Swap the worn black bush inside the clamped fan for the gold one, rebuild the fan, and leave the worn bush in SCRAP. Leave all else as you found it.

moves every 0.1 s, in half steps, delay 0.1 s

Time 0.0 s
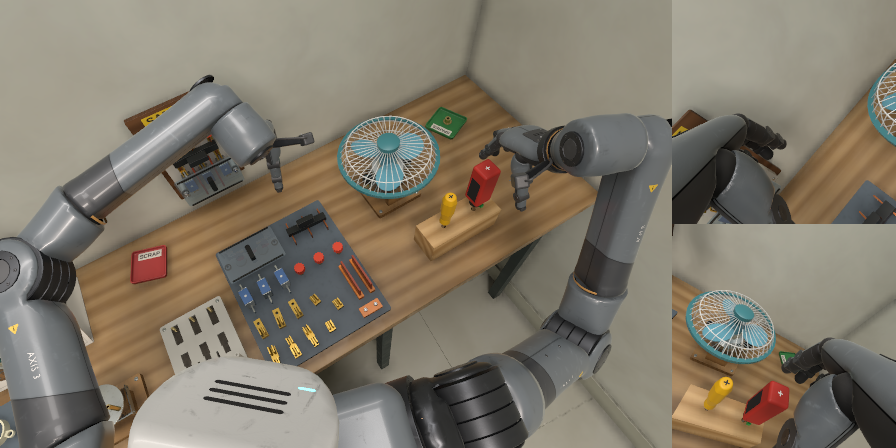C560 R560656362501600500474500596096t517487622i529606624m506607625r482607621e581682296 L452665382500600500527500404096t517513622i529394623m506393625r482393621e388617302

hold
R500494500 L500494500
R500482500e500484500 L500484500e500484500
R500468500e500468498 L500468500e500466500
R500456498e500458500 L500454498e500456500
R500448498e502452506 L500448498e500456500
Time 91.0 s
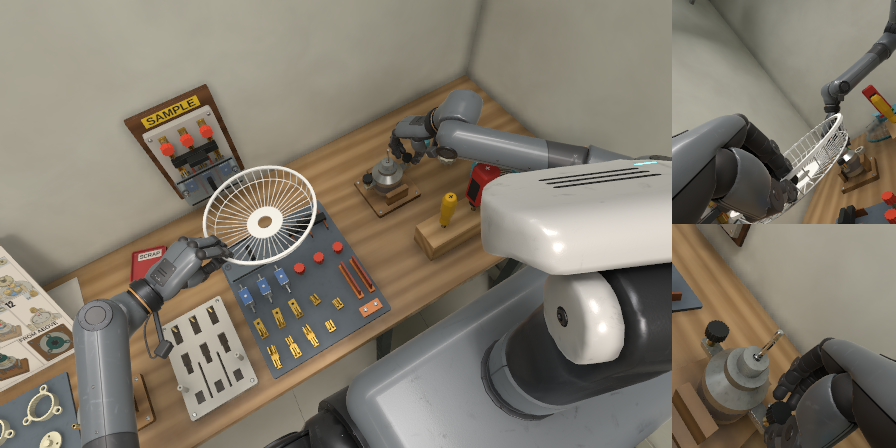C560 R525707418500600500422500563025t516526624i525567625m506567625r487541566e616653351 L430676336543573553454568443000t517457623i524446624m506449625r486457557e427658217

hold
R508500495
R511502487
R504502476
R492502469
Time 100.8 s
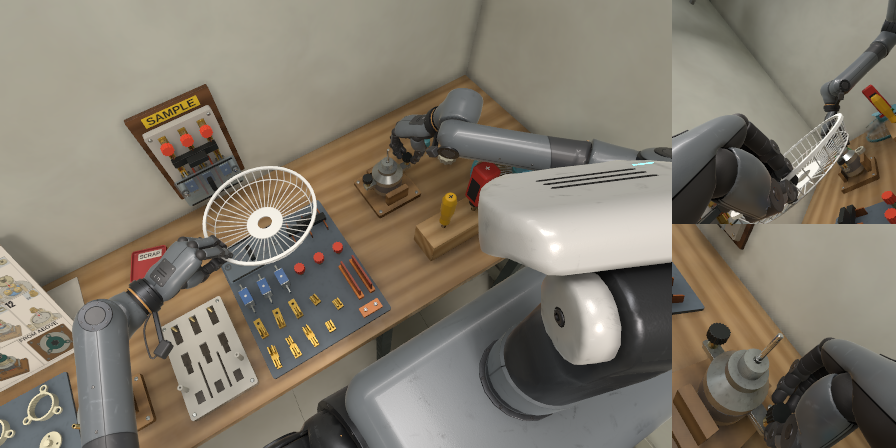C560 R525706417500600500418500558019t517528623i525562625m506564624r487540565e618648353 L430676336543573553454568443000t517458623i524446624m506449624r486457557e427658217

R500498502500426500500t500508498i500494498m500498499r500500497
R500498502500426500500t500509498m500497499r500500497
R500498502498432500500t501511497i499493498m500496499r500500497
R498496502498458500500t501512497i499492498r500500497
R498496502500484502500t501513497m500496499
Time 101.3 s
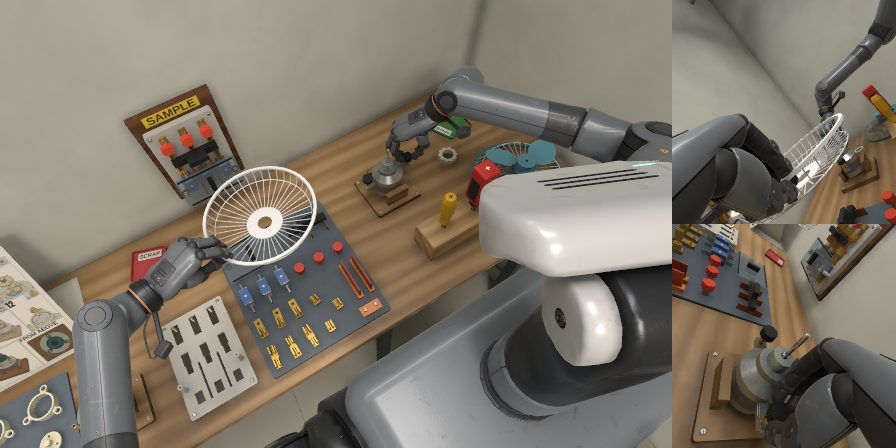C560 R525706417500600500400500495017t517529623i525562624m506563623r487540561e611643361 L430676336543573553454568443000t517458623i524446624m506449624r486457557e427658217

Rr500501498
R498498500500500500500t500513496
Rt500510497i500494498m500497499
R498502500t500503499i500498499m500499499
R500506500t500499500i500501500m500501500r500499501
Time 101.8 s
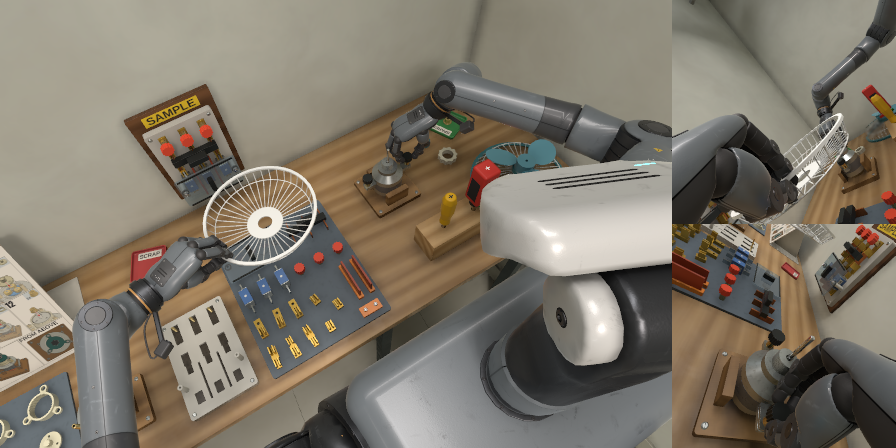C560 R525706417500600500401500488017t518529623i525562625m506562624r487541558e609643362 L430676336543573553454568443000t517458623i524446624m506449624r486457557e427658217

R500506500t500499500i500502500m500502500
R500506500500506500500t500499500i500502500m500503500
R500504500500534500500t500498500i500503500m500503500
R502502500500564498500t500496500i500504500m500504500
R502500498500576500500
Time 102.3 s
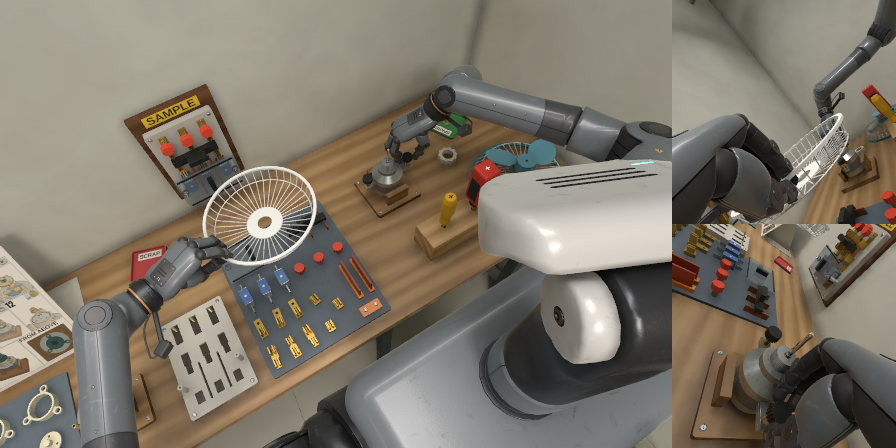C560 R524707418500600500400500499022t518526623i525565624m506565623r487540559e611643360 L429676336543573553454568443000t517458623i524446624m506449624r486457557e427658217

R500500498500578502500t500499500i500504500m500503501r500500503e530512472
R498500498500578500500m500502501r500500505
R498500500502572500500m500502501r500500506
R500498502502546502500t499500500r500500505
hold
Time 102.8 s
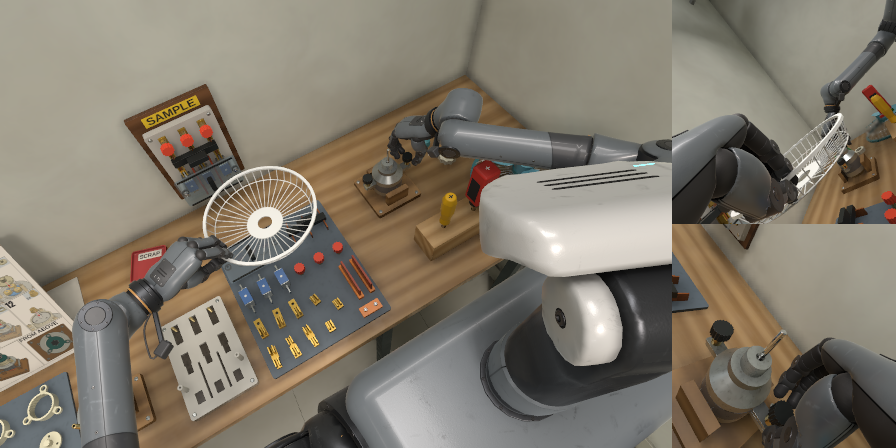C560 R524707418500600500424500565029t518524623i526570624m506569624r487540563e618648353 L430676336543573553454568443000t517458623i524446624m506449624r486457557e427658217

hold
Rr500500501
Rt500503500i500498500m500497500
R500502498t500505500i500496500m500495500
Rm500495500
R498500500t500504500i500496500m500495500
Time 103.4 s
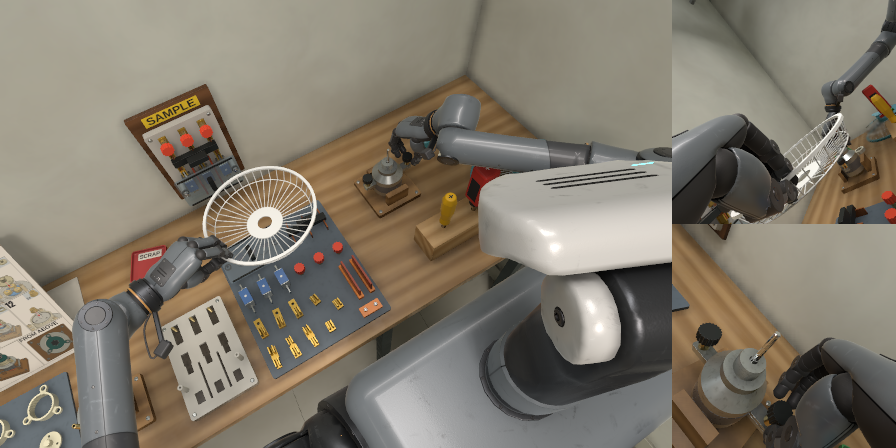C560 R525707418500600500429500570025t517526623i525568624m506567625r487540567e618649352 L430676336543573553454568443000t517458623i524446624m506449624r486457557e427658217

R498500504t500499500i500496500m500496500
Ri500496500
Rt500504499i500499500m500499499
R500494498500492498500t501511498i500498499m500497498r500500498
R502490496500482498500t501517496i500496498m500495497r500500497
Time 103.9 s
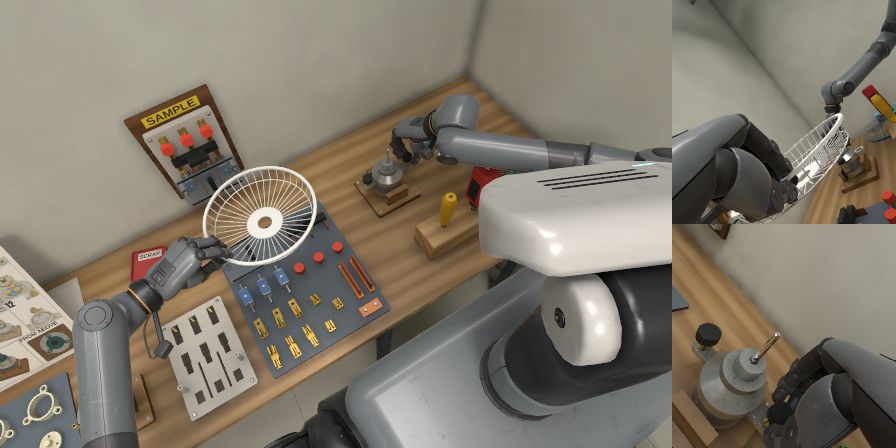C560 R524707418500600500428500570020t517526624i525563625m506562624r487540567e617649353 L430676336543573553454568443000t517458623i524446624m506449624r486457557e427658217

R502492498500460500500i500494498m500493497
R500494500500438500500t501515496i499492498m500492497r500500497
R500494500500430500500t501514496r500500497e486468527
R500494500500428502500m500492497r500500497
R500494500498428502500r500500497
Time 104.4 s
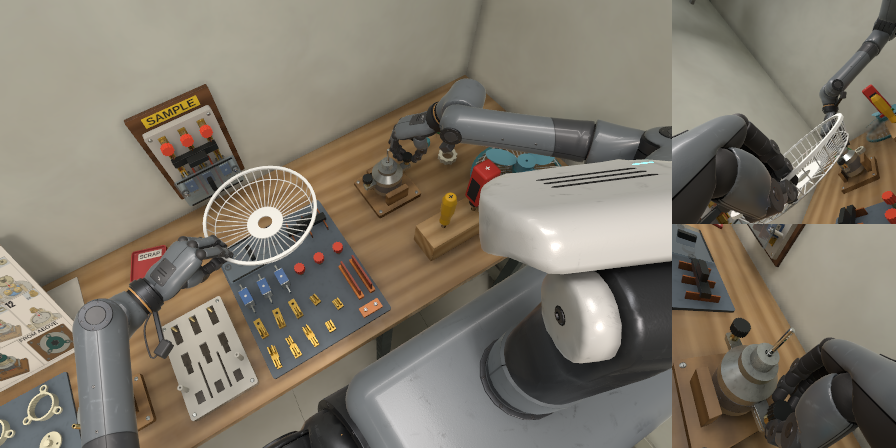C560 R525707418501600500406501534017t517529623i525563624m506562624r487540562e617642357 L430676336543573553454568443000t517458623i524446624m506449624r486457557e427658217

R500494500500430500500
R498494500500456500500t500514496r500501497
hold
hold
Rr500501499
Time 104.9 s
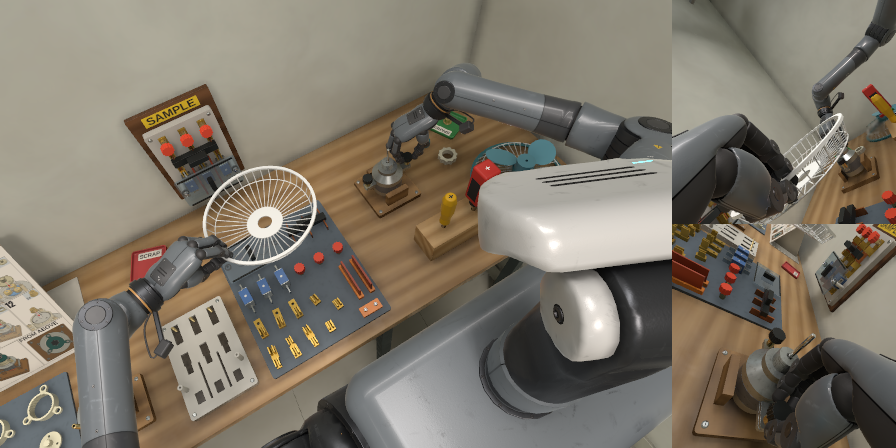C560 R525707418500600500401500488017t518529624i525563624m506561624r487541558e610642362 L430676336543573553454568443000t517458623i524446624m506449624r486457557e427658217

Rt500511497i500495499m500495498
R500498498t500504499i500498499m500498499
R500502498t500499500i500501500m500501500r500499501
R500504500t500499500
R500502500500506500500t500499500i500502500m500502500
R502502500500534500500t500498500i500503500m500503500 Lt508455468m500528477
R502504500500564498500t500496500i500505500m500507500r500500501
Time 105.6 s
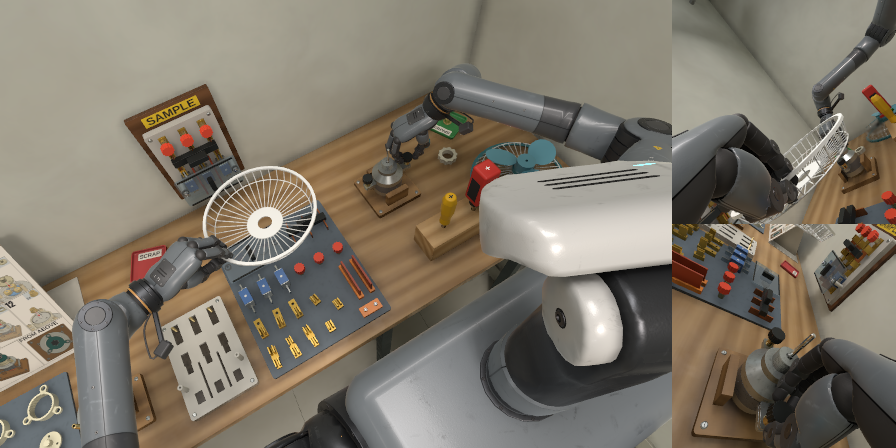C560 R525707418500600500401500490021t518526624i525564624m506563624r487541558e610642362 L430676336543573553454568443000t517458623i524446624m506449624r486457557e427658217

R502502498500574500500r500499504
R500498496500576502500t499498500i500503500r500499506
R500498498500578502500t499500500r500499506
R498500498502574500500r500500504e506546471
R498500500502548500500r500501503
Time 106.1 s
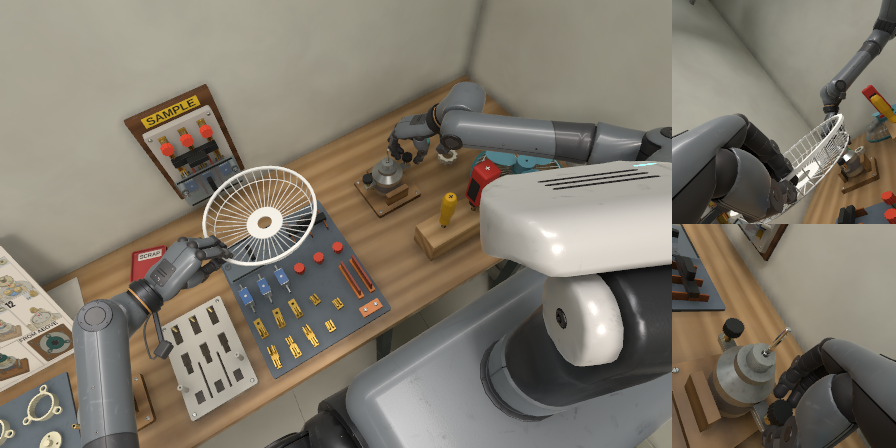C560 R525707418500600500416500554030t517523624i526569624m506570624r487540564e618643356 L430676335543573553454568443000t517458623i524446624m506449624r486457557e427658217

hold
hold
hold
R500502500t500506500i500496500m500495500
hold
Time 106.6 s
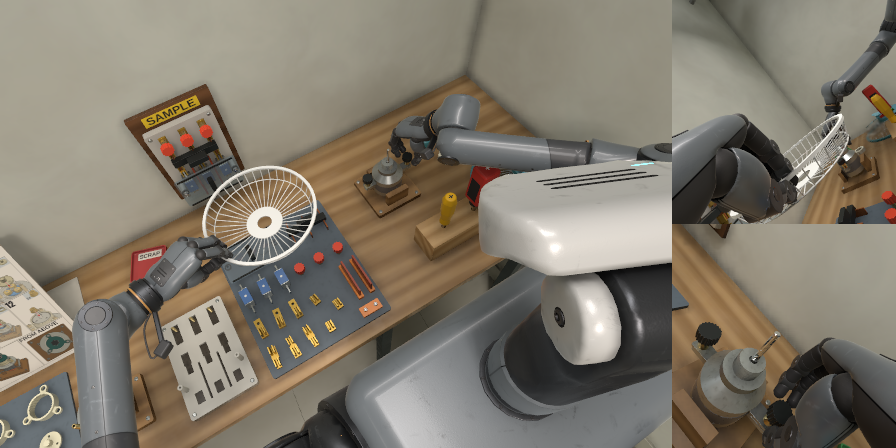C560 R525707418500600500429500570030t517523624i526570624m506570624r487541567e618648353 L430676336543573553454568443000t517458623i524446624m506449624r486457557e427658217

R498502500t500506500i500496500m500495500
R498500500t500501500i500496500m500495500
Ri500496500
Rt500504499i500501500m500500499
R500496500500492500500t501509498i500499499m500499499r500500499
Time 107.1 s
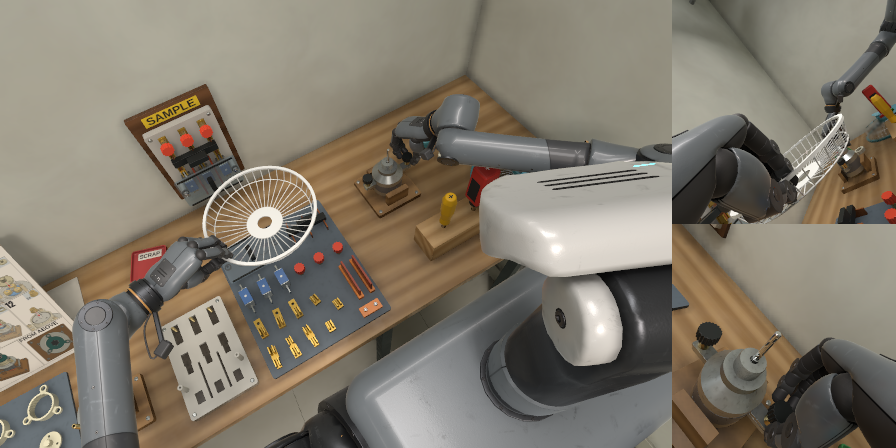C560 R525707418500600500429500570020t516527624i525563625m506562625r487541567e618648353 L430676336543573553454568443000t517458623i524446624m506449624r486457557e427658217

R502490498500480500500t501515496i500496499m500496498r500500497
R502492498498458500500t502518495i500494498m500494498
R500494500498438500500t501516495r500500497
R500496502500430500500i499492498m500493497r500500497
R500494502500428500500r500500497
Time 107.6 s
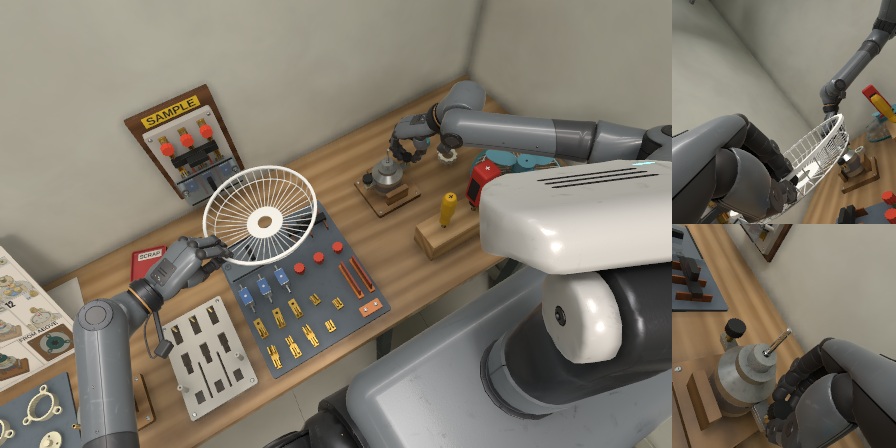C560 R525707417501600499408501540016t517531623i525564624m506563624r487541563e618641357 L430676336543573553454568443000t517458623i524446624m506449624r486457557e427658217

R500494500500428500500r500500497
R498494500500432502500r500500497
R498494500500456502500
Rr500501497
hold
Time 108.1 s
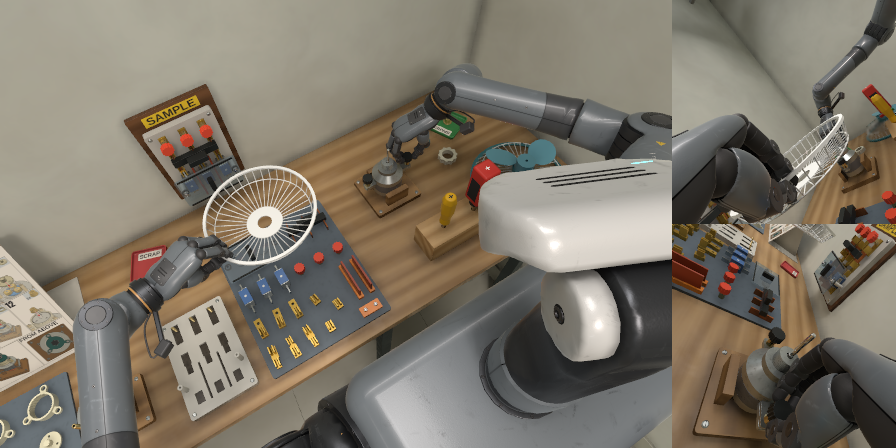C560 R525707418500600500401500488016t517530623i525563624m506562624r487541559e610640363 L430676336543573553454568443000t517458623i524446624m506449624r486457557e427658217

hold
R498500500t501512497i500495498m500495498
R500504498t500504499i500498499m500498499
Rt500499500i500501500m500501500r500500501
R500504500498506500500t500499500i500502500m500502500
R500504500498534498500t500499500i500502500m500502500
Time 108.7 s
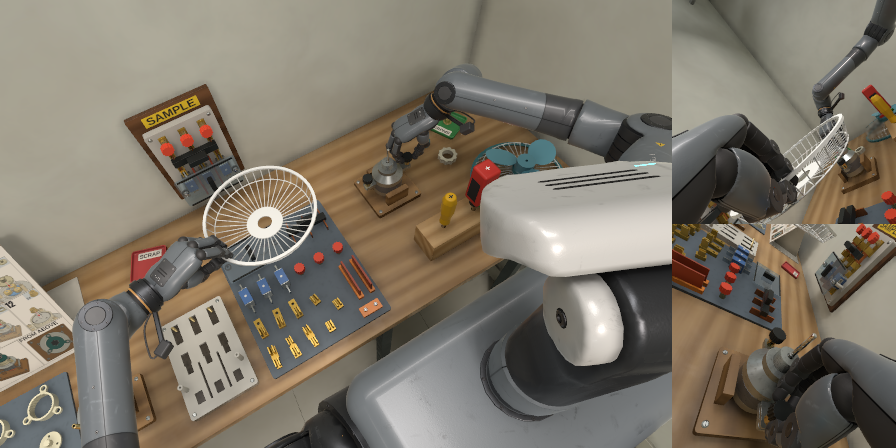C560 R525707418500600500401500489019t517528624i525564624m506563624r487542557e610641363 L430676336543573553454568443000t517458623i524446624m506449624r486457557e427658217

R502502500500564498500t500498500i500503500m500503500
R502500498502576500500t500496499i500504500m500505500r500499501
R500500498502578502500t500496500i500504501r500499505
R500500498500578502500m500503501r500499505e518530473
R498500498500572502500i500501500r500499506
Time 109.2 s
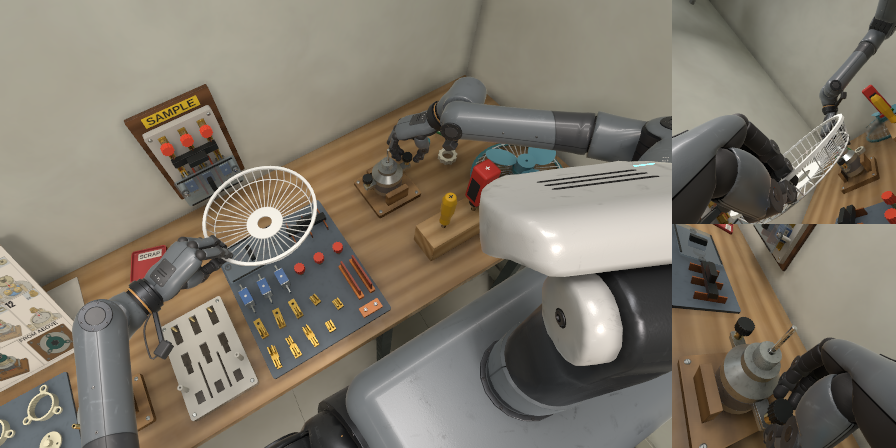C560 R525707418501600500409501542027t517524623i526569624m506568624r487541559e617639358 L430676335543573553454568443000t517458623i524446624m506449624r486457557e427658217

R498500500502546500500m500501501r500500504
R500498502502516500500m500501500r500500503
hold
R502500500500500500500r500500501 Lt510454468
Rt500504500i500498500m500497500
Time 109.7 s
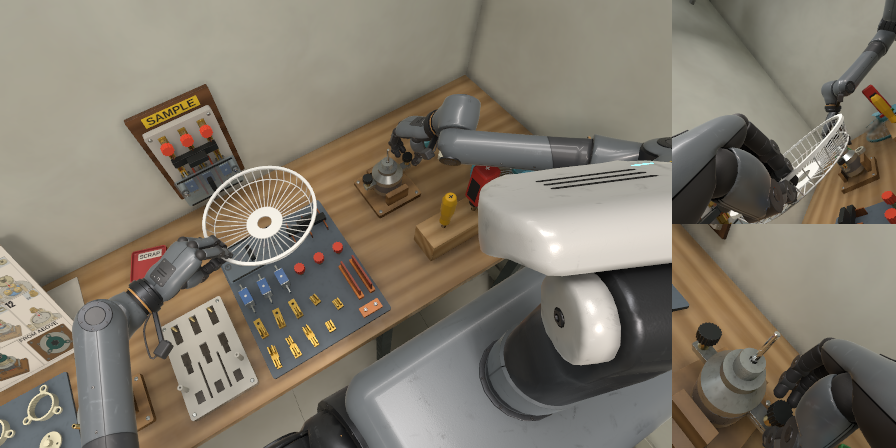C560 R525707418500600500429500570030t517523624i526570624m506570625r487540566e618645354 L430676336543573553454568443000t517458623i524446624m506449624r486457557e427658217

R498502500t500506500i500496500m500495500
Rm500495500
R498500500t500505500i500496500m500495500
Rt500499500i500496500m500495500
Ri500496500
R498500502500498500500t501506499i500499500m500499499
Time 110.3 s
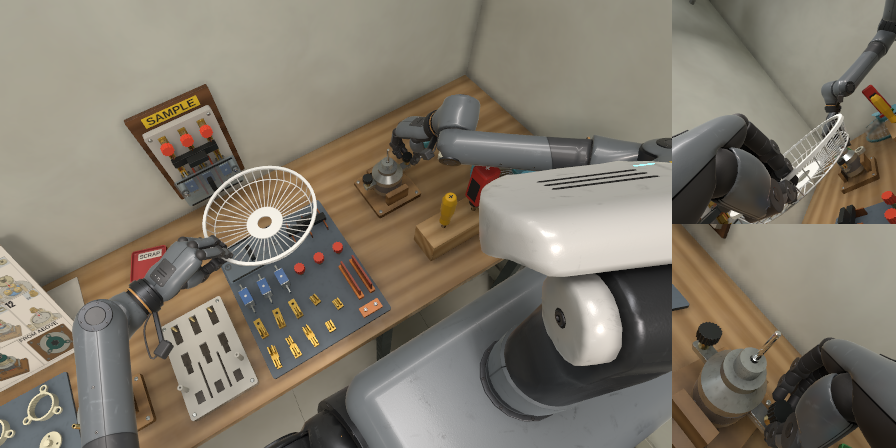C560 R525707418500600500429500570020t516527624i525564625m506563625r487540566e618646354 L430676336543573553454568443000t517458623i524446624m506449624r486457557e427658217

R502496500500492500500t501513497i500498499m500498498r500500498
R504490498500482500500t502515496i500497499m500497498r500500497
R502492498500460500500t501514496i500495498m500495498
R500494500500438500500i499493498m500494498r500500497
R500494500500428500500t501513496i499491497m500493497r500500497
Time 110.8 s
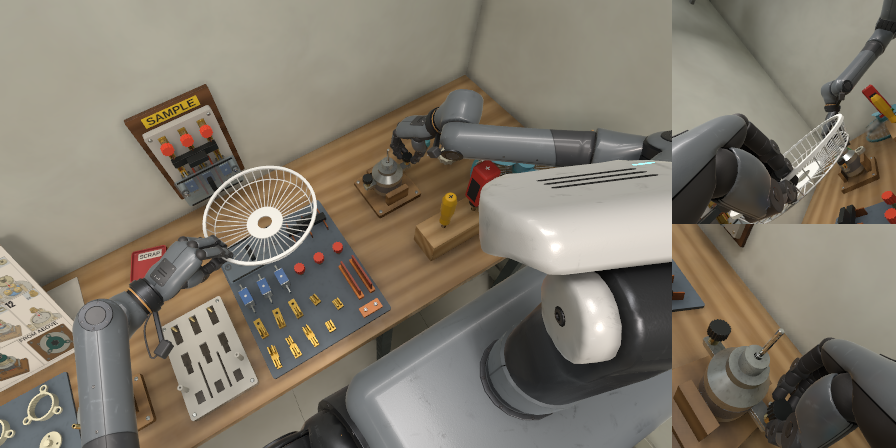C560 R525707418500600500418500558017t517530623i525565625m506563624r487540564e619642356 L430676336543573553454568443000t517458623i524446624m506449624r486457557e427658217

R500494500500428500500
R500494500500428500500t501514496m500493497r500500497
R500494498500432500500
R500492498498456500500
R500492498498484500500r500501498
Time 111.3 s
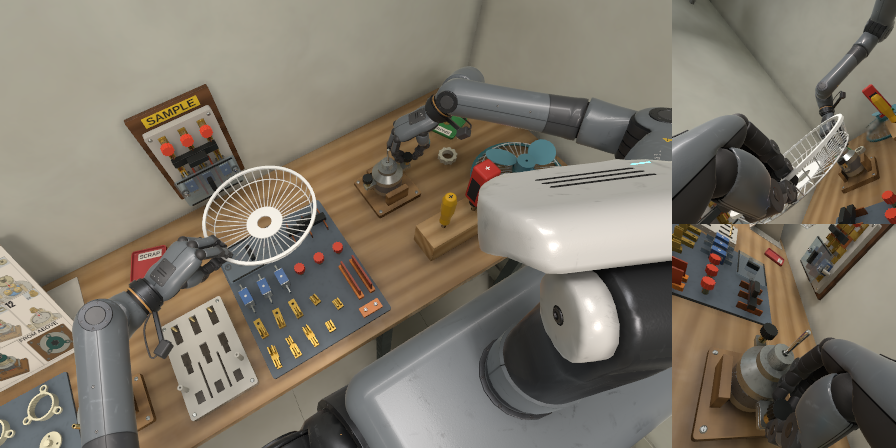C560 R525707418500600501400500495017t517530623i525564624m506562624r487540560e611638363 L429676336543573553454568443000t517458623i524446624m506449624r486457557e427658217

hold
hold
R500498498t500511497i499493498m500495498
R500502498t500504499i500498499m500498499
R500502498t500499500i500501500m500501500r500500501
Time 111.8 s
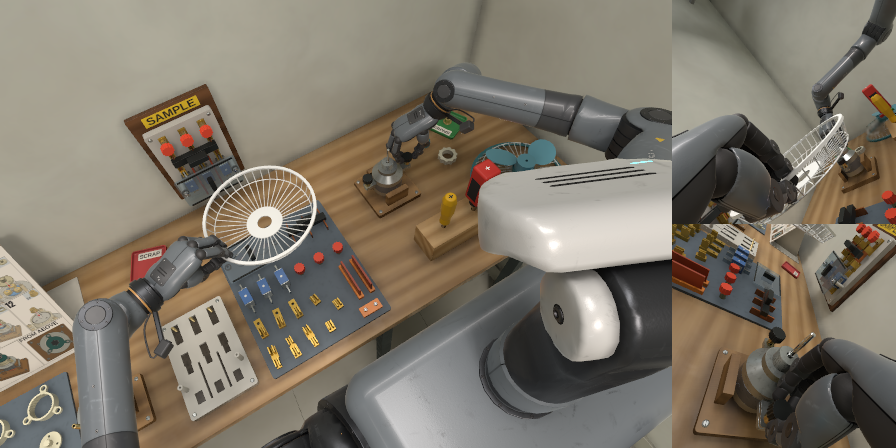C560 R525707418500600500401500488017t517530623i525564624m506562624r487541558e610639364 L430676336543573553454568443000t517458623i524446624m506449624r486457557e427658217

R500502498500506500500t500499500i500502500m500502500
R502504500500534500500t500498500i500502500m500502500
R504504500500562498500t500498500i500503500m500503500
R504500498500576498500t500496500i500504500m500504500
R500498498502578500500m500504500e532506473
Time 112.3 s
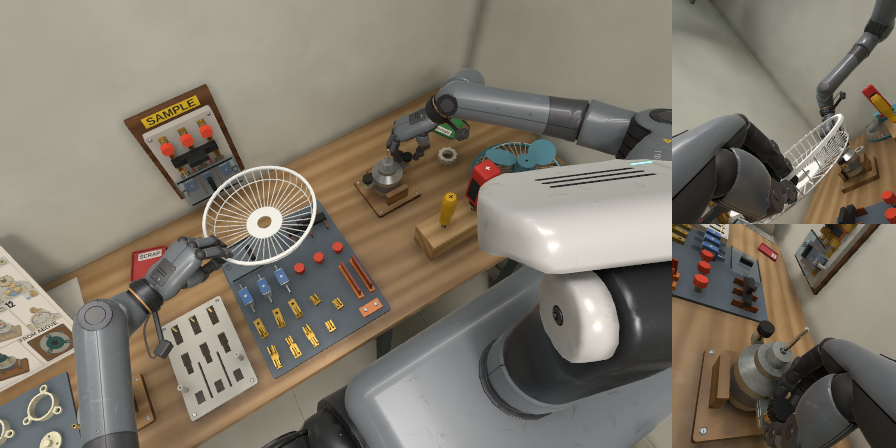C560 R525707418501600500401501513022t517527624i525567624m506564624r487541559e614637361 L429676336543573553454568443000t517458623i524446624m506449624r486457557e427658217

R498500498502578502500i500501500m500503500r500499502
R498500498502574502500m500502500r500499505
R500500500502546502500m500502500r500499506
R500500500500516502500r500500505
R500500500500504500500i500501500r500500503
